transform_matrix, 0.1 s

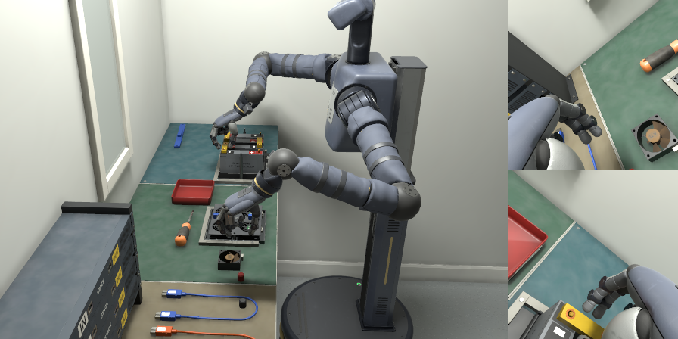R 487 -78 113, 2 0 -100, 100 -1 2, 26, tips 15 27 124, 24 67 126, 7 67 125, -10 40 64, -21 39 58. L 401 532 147, 0 0 -100, -100 0 0, 42, tips 15 -19 124, 24 -75 126, 6 -75 125, -10 -41 66, -21 -39 59. Base. Camera 339 1644 874, 2 -89 -45, -100 -3 0
right matrix: 0.008 1.000 0.018 0.487 1.000 -0.008 0.001 -0.078 0.001 0.018 -1.000 0.113; gripper: 0.026; thumb: 0.015 0.027 0.124; index: 0.024 0.067 0.126; middle: 0.007 0.067 0.125; ring: -0.010 0.040 0.064; little: -0.021 0.039 0.058
left matrix: -0.003 -1.000 -0.001 0.401 -1.000 0.003 0.003 0.532 -0.003 0.001 -1.000 0.147; gripper: 0.042; thumb: 0.015 -0.019 0.124; index: 0.024 -0.075 0.126; middle: 0.006 -0.075 0.125; ring: -0.010 -0.041 0.066; little: -0.021 -0.039 0.059
base: 0.000 0.000 0.000

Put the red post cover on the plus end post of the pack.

right matrix: 0.008 1.000 0.018 0.495 1.000 -0.008 0.001 -0.086 0.001 0.018 -1.000 0.131; thumb: 0.015 0.026 0.124; middle: 0.007 0.068 0.125; ring: -0.010 0.040 0.066; little: -0.021 0.040 0.059
left matrix: -0.012 -1.000 -0.001 0.399 -1.000 0.012 0.003 0.536 -0.003 0.001 -1.000 0.122; thumb: 0.015 -0.018 0.125; index: 0.024 -0.075 0.125; middle: 0.007 -0.075 0.125; little: -0.022 -0.039 0.059
